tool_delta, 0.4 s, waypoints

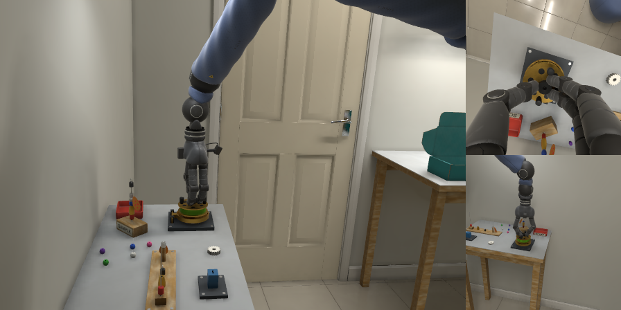R -98 423 1119, 0 100 0, 36 0 -93, 13, tips 0 -19 176, 15 15 176, -15 18 177. Base. Camera 505, 1 25 97, 100 -5 0

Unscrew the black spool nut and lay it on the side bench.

R499502500500500401487t500516494i500494498m500491497 B500500500
